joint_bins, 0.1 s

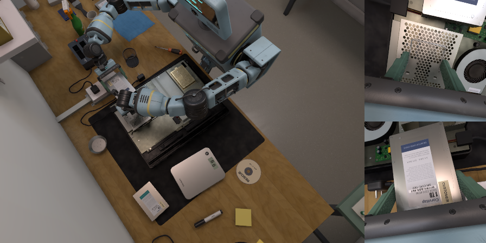R joints 98 57 -80 91 116 -66 -64, 532 -245 76, 2 63 -78, 100 -3 0, 108. L joints 124 0 -110 60 116 -69 -40, 572 -57 98, -2 -20 -98, -100 8 0, 62. Torso joints 430. Base. Camera 656 475 1237, -20 -25 -95, -74 67 -3

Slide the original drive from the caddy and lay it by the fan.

126 135 130 143 129 127 129 227 128 128 128 128 128 128 128 121 128 128 128 128
